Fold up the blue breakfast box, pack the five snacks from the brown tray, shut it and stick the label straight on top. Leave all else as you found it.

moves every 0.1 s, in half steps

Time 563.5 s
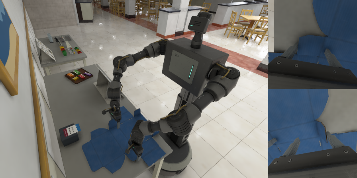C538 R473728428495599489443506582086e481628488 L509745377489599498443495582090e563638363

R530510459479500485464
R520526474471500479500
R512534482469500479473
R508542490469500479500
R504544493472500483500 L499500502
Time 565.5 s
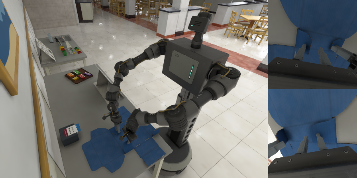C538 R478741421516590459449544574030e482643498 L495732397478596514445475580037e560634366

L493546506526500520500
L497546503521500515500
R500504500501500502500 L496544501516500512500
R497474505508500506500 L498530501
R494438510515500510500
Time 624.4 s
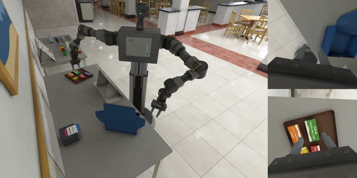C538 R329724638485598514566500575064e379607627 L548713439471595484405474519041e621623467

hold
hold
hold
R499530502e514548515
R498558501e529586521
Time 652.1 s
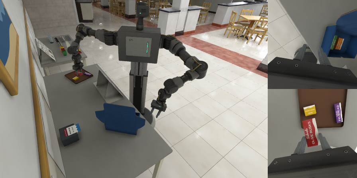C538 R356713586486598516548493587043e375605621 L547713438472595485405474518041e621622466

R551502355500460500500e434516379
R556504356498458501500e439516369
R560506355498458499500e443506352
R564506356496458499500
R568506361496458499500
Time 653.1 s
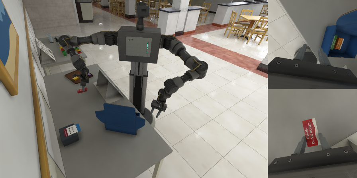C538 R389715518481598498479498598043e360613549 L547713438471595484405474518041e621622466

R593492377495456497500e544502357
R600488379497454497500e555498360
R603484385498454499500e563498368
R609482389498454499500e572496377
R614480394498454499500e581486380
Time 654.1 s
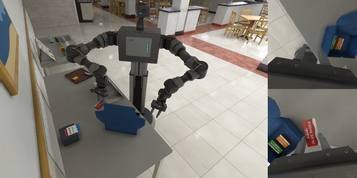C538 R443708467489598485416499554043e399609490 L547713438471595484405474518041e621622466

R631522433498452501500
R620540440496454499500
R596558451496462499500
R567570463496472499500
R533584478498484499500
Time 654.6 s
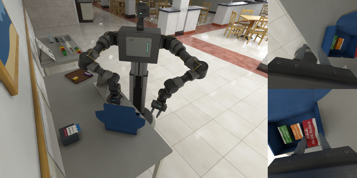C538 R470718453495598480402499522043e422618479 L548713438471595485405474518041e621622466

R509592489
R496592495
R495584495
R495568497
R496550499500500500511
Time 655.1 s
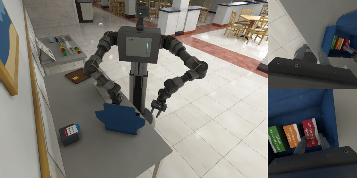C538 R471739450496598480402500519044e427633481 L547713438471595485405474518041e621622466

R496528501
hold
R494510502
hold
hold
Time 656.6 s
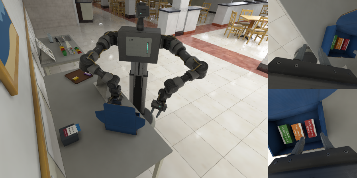C538 R469718453496598479402501521054e420620480 L548713438471595485405474518041e621622466

R384450553502528493500e383454551
R368468563502530493497
R362482573505532495500
R366488578507532496500
R372494585509532495500
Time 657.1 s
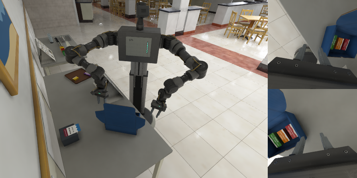C538 R438710468496598483411505544051e390613497 L547713438471595485405474519041e621622466

R377500590509532495500e398492611
R379504596508532498500e408492617
R384508600508532498500e417492622
R390510605507532496500
R395510610507534496497
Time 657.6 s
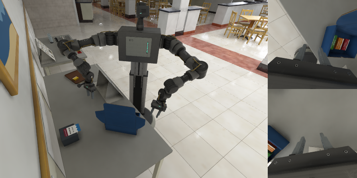C538 R409711492496599490426504567051e368611527 L547713438471595485405474518041e621622466

R401510614505534496500
R406512619505534496500
R410514624505536495500
R416514625503536495500
R420514630503536497500
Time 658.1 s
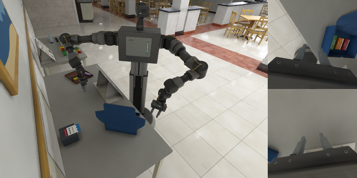C538 R386714521498600495449503586048e359610566 L547713438471595485405474518041e621622466

R426512632501536498500
R431510635499536498500e525482651 Le498500501
R436510638499536498497e536482648
R440510637500536500500e543484635
R444510642501538502500e551482625
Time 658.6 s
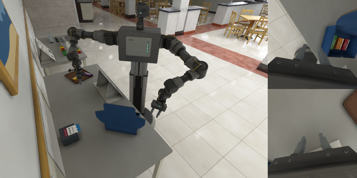C538 R370717554499600496478504597045e365606602 L547713438471595485405474518041e621622467

R450508642501538502500e557480615
R454506643501538504500e560482604
R461506645501538504500e561484593
R466506648502538506500e563488584
R473506651502538508497e565486578
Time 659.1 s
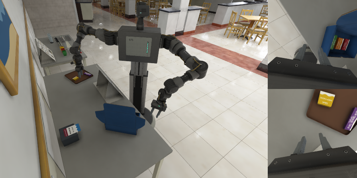C538 R359719589495600498510503599045e380602627 L547713438471595484405474518041e621622467

R479508651505538509500e568492573
R490508652505538511500
R503512646508538512500
R520518632509534516500
R532520607511530516500
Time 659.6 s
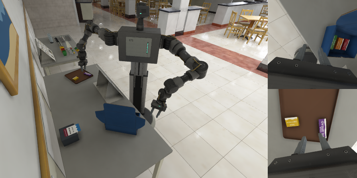C538 R357721622487599504538501593042e396601643 L547713438471595484405474519041e621623467

R526514565507520511500
hold
hold
hold
R500500500
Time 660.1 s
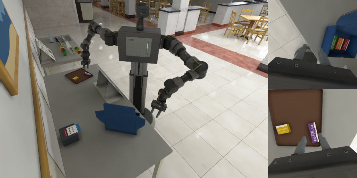C538 R361723633482598510548500588042e401603647 L547713438471595485405474518041e621623466

R501518502
R501548502e502548501
R500570500
R500572500e508572500
R500562500e515572500
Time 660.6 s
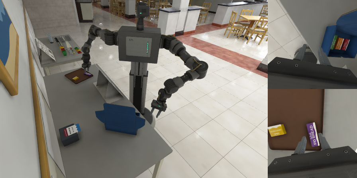C538 R361735634482598509548500588042e402614647 L547713438471595485405474518041e621622467

R501552502e524566504
R502538501e521552502
Re511526501
hold
hold
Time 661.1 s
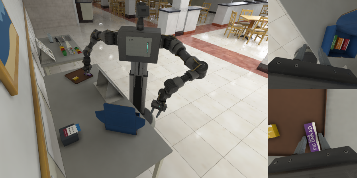C538 R361743634482598510548500588042e405624647 L548713438471595485405474518041e621622467

R500500500500500500460
R500500500500500500460
R500500500500500500461
R500500500
hold
hold
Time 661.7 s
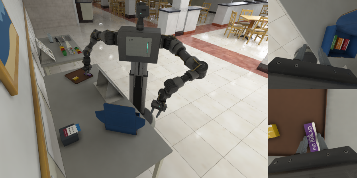C538 R361743634482598510548500588033e405624647 L547713438471595485405474518041e621622467

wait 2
R500454500
R500408500
R501378502e492378510
R498384494499498498500e469368486
R483410461503488489500e426388448
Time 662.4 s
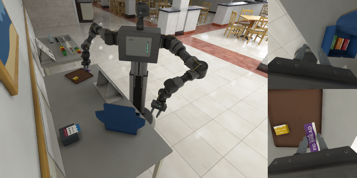C538 R361726634482598510548500588033e403604648 L547713438471595485405474518041e621622466

R469446424505476480500e399426418
R466476383506466476500e393470405
R477492363504462476500e403494404
R499498353503460482500e420504412
R518496354501460489500e435510421
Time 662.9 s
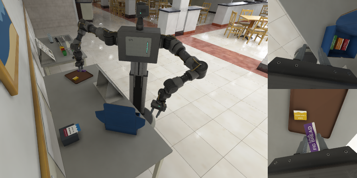C538 R355715607496599511522490597033e380595627 L547713438472595485405474518041e621622466

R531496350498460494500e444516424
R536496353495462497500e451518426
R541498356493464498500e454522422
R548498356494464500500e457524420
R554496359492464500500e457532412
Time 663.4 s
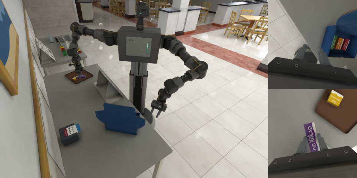C538 R364715571496600506490493599033e368599608 L547713438471595485405474518041e621622467

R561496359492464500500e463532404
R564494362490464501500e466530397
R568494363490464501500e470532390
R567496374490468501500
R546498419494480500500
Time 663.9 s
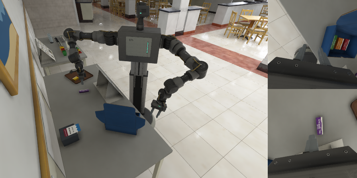C538 R380714538494600497461501592000e360607583 L547713438471595485405474518041e621622467

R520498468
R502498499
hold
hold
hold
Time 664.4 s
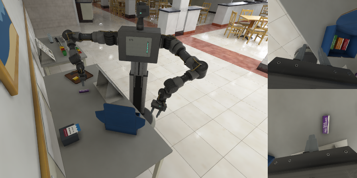C538 R382713534495600496458502591000e359608579 L547713438471595484405474519041e621622467

R492510515499504504513
R484520531498510509526
R479526543496512509500
R479524543496512509529
R478524541497512511500
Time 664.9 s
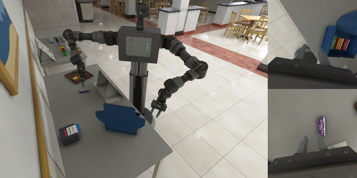C538 R379718540489599494464501593039e360607583 L547713438471595484405474518041e621622467

R478526541499512511513
R478526539499512511500
R480524539498512509500
R487516528498508507500
hold
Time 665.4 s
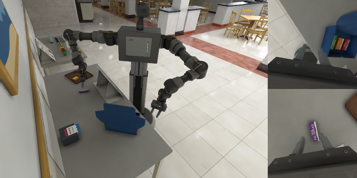C538 R374724549480598495473500596052e360607585 L547713438471595485405474518041e621622467

hold
hold
hold
hold
R502500499
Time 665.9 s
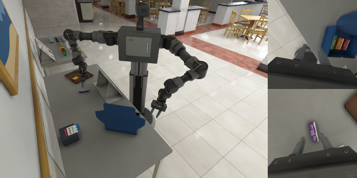C538 R374724550480598495473500596052e360607585 L547713438471595485405474518041e621622467

hold
hold
hold
R500534500
R500566500
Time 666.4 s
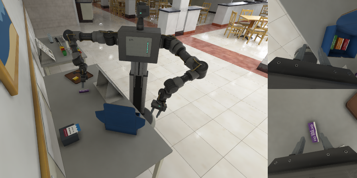C538 R374728550480598495473500596052e360608583 L548713438471595484405474519041e621622466

R498582501
R498574499
R500562500e503542458
R502550501
R503530503
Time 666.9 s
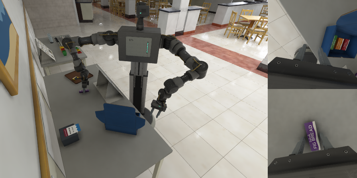C538 R374744550480598495473500596052e359618570 L547713438471595485405474518041e621622467

hold
hold
R500498500500500500460
R500498500500500500460
R501500502500500500460
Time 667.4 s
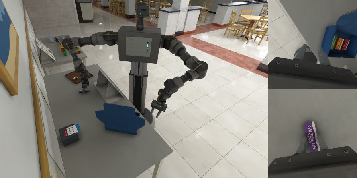C538 R374744549480598495473500596033e360619569 L547713438471595485405474518041e621622467

R500500500500500500466
hold
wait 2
R500454500
R500408500
R501376502
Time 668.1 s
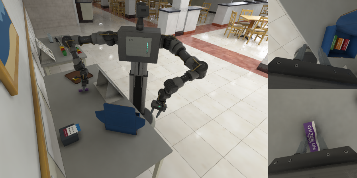C538 R374736549480598495473500596033e359613575 L547713438471595485405474518041e621622467

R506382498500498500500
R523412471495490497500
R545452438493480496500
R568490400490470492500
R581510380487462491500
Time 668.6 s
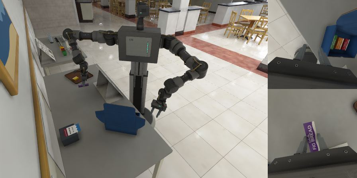C538 R382718539483598488462505592033e359607581 L548713438471595484405474518041e621622467

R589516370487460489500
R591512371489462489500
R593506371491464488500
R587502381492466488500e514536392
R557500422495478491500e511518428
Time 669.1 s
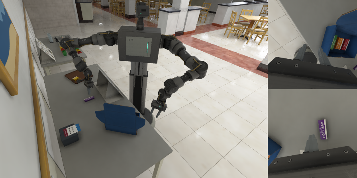C538 R403721508499597476436517575000e360619556 L547713438471595484405474518041e621622467

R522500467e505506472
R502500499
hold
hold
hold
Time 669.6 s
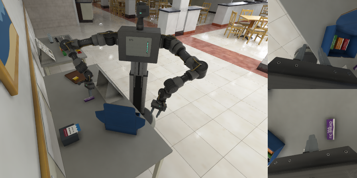C538 R406721504501597475434519572000e361620552 L547713438471595484405474519041e621622467

R491502511504504505513
R480506526507506509526
R475506536508508512500
R475506538508510512532
R475506536509510512500
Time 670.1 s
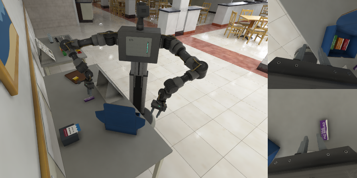C538 R402722510493598480437512576036e361620552 L547713438471595484405474518041e621622467

R474508534509510512516
R474508532509508512500
R478506533509508512500
R485504523
hold
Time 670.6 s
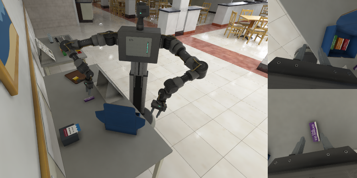C538 R397724517484598487441501581052e361621551 L547713438471595485405474518041e621622467

hold
hold
R498534501
R499566502
R497582505
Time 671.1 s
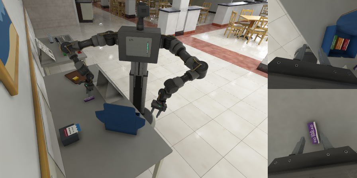C538 R396730518483598488442500581052e362624550 L548713438471595485405474518041e621622467

R499574502
R500562500
R502550499e512526482
R502530499
R500512500
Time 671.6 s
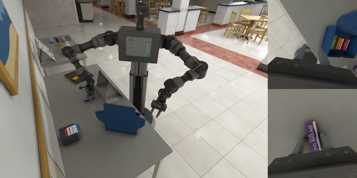C538 R396744518483598488442500581052e365632547 L547713438471595485405474518041e621622467

hold
R501498502500500500494
hold
R500500500500500500494
R500500500500500500494
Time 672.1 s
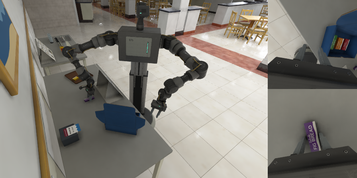C538 R396744518483598488442500581040e365632547 L547713438471595485405474518041e621622467

R500500500
R500500500500500500494
hold
R500500500500500500494
hold
R500500500500500500494
hold
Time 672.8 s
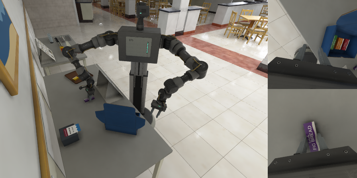C538 R396744518483598488442500581033e365632547 L547713438471595485405474518041e621622467

hold
R500474500
R502446499
R500418500
R500408500
R500402500
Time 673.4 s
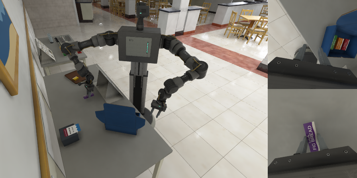C538 R396731518484598488441500581033e362624551 L547713438471595485405474518041e621622467

R505406495499500498500
R521434471497496490500
R541468445495490483500
R557494420494486479500
R561502404495484481500e513510441
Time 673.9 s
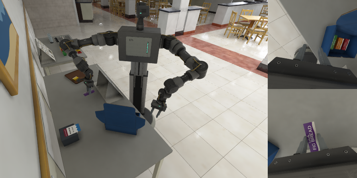C538 R403718509494599484438508578033e361620549 L547713438471595484405474518041e621622467

R561502398494484485500e522512423
R561496396493482491500
R565488403493482496500
R573482410493482496500
R582480421495482495500
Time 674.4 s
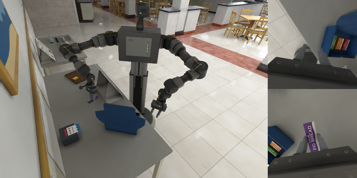C538 R419716485504598479428517567033e368623529 L547713438471595485405474518041e621622467

R591478429498480492500
R598476440502478491500
R602478449504478493500e557496414
R608482456505478495500e567498411
R609486460507478496500e575498411
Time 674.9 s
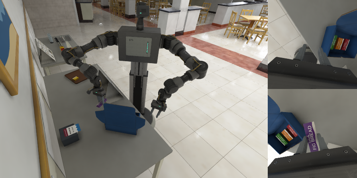C538 R442711470513597482418521553033e381623508 L547713438471595484405474518041e621622467

R609492460508476498500e586500412
R607496460505478503500
R605504459502478508500
R604510455501478510500
R596516449497476518500
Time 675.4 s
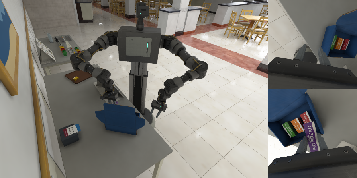C538 R468711460513599489409516537033e406624488 L547713438471595485405474518041e621622467

R590522444491476521500
R582530442486478525500
R568538444484480525500
R542552457486486518500
R519568470491492511500
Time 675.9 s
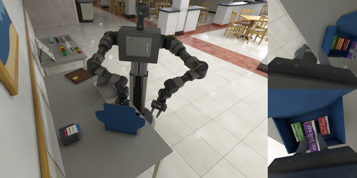C538 R487720447497598482402501520033e436627477 L548713438471595485405474518041e621622467

R501578481
R496576487
R493564491
R497548497499500498511
R498528501
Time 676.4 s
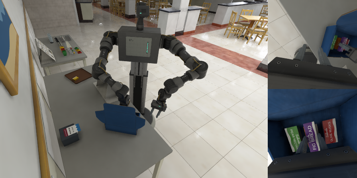C538 R487735443496598480402500519033e441638479 L547713438471595485405474518041e621622467

hold
hold
hold
hold
hold
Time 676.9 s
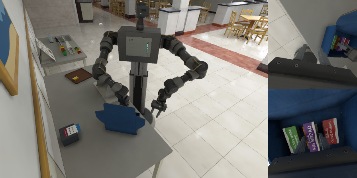C538 R487737443496598480402500519044e441638480 L547713438471595485405474518041e621622467

R503456512e491468490
R502412522
R497386528498502499500
R480398532499502496500
R441420535495502489500
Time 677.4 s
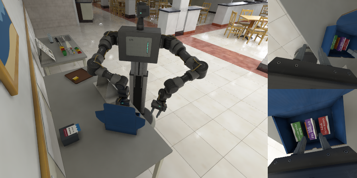C538 R485717449498598478402502519044e434627477 L548713438471595485405474518041e621622467

R399444538494504485503
R369462544494506485500
R359468547495506489500e342472575
R362472550496504495500
R363474552498504501500
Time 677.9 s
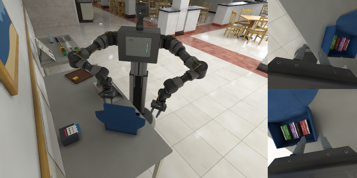C538 R454708460506596473403512523047e398620492 L547713438471595485405474519041e621622466

R363474554501504504500
R365478558502506506500
R364478562504506505500
R365480566506506507503
R366478572508506506500e427466618
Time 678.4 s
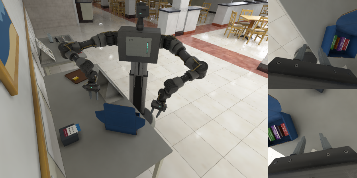C538 R421703475500597475404507527047e373614518 L547713438471595485405474518041e621622467

R372480577508506508500
R377480581508506508500
R379482587510506506500
R382482593509506504500
R386484598509506504500
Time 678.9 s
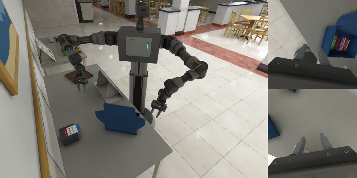C538 R391698496495598482405501532050e360609549 L547713438471595485405474518041e621622467

R392484604509506504500
R397486609509506504503
R403490614507506502500
R408494617506506500500e517494636
R415496621504506501500e527500636
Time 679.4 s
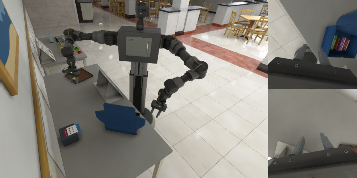C538 R367695524493599489407498537053e360606584 L547713438471595485405474518041e621622467

R422500625504506501500e534500630
R429506627502506499500e542498623
R433512633502506499500e548494613
R439518633501506502503e554500607
R443524634499508502500
